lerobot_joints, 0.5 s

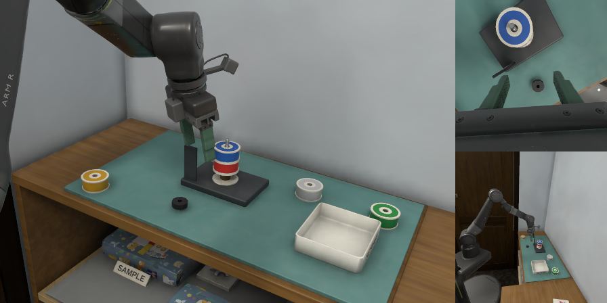R joints 40 42 77 -9 52 -133, 452 -445 909, 5 -20 -98, -99 -15 -2, 67. Torso joints 407. Base. Camera -321 -124 1311, 80 -40 -44, -42 -91 5
{"j1.pos": 39.6, "j2.pos": 42.5, "j3.pos": 76.8, "j4.pos": -9.3, "j5.pos": 51.6, "j6.pos": -132.6, "grip.pos": 61, "t1.pos": 407.1, "forward.pos": 0.0, "left.pos": 0.0, "turn_left.pos": 0.0}

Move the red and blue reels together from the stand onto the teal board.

{"j1.pos": 41.1, "j2.pos": 46.5, "j3.pos": 71.6, "j4.pos": -19.9, "j5.pos": 43.0, "j6.pos": -133.6, "grip.pos": 61, "t1.pos": 407.1, "forward.pos": -0.1, "left.pos": 0.1, "turn_left.pos": 0.0}
